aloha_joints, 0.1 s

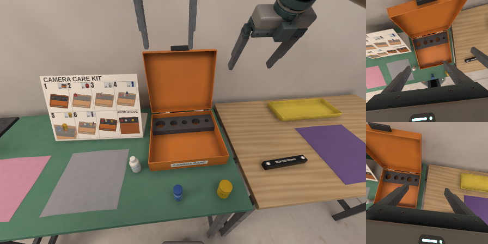R joints 113 45 -78 111 -88 97 -119, 611 -222 369, 45 5 -89, 10 -100 0, 120. L joints 144 10 -123 78 -36 87 -128, 579 39 439, 4 1 -100, 2 -100 -1, 110. Torso joints 632. Base. Head 0 44. Camera 138 -1 561, 72 0 -69, 0 -100 0
[2.521, 0.172, -2.155, 1.361, -0.636, 1.515, -2.239, 0.86, 1.965, 0.791, -1.362, 1.943, -1.543, 1.695, -2.081, 0.94, 0.632, 0.000, 0.000, 0.000, -0.001, 0.760]

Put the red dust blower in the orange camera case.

[2.535, 0.310, -2.176, 1.590, -0.734, 1.397, -2.169, 0.81, 1.968, 0.659, -1.376, 1.864, -1.626, 1.658, -2.035, 0.91, 0.632, 0.000, 0.000, 0.000, -0.003, 0.758]
